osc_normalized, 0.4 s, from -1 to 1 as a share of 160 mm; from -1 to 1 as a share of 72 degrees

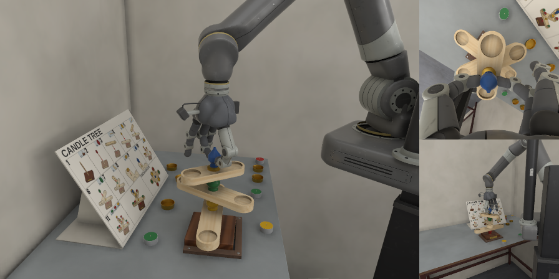R 313 433 231, 0 0 -100, 97 -26 0, 27, tips 0 -27 157, 30 94 177, 0 23 159, -30 94 176. Base. Camera -168 933 544, 66 -66 -34, -70 -71 3

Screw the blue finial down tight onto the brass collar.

[-0.003, -0.002, 0.000, -0.001, 0.000, -0.635, 0.85, 0.000, 0.000, 0.000, 0.000, 0.000, 0.000, 0.000, 0.000, 0.000, 0.000, 0.000, 0.000, 0.000, 0.000, 0.000]
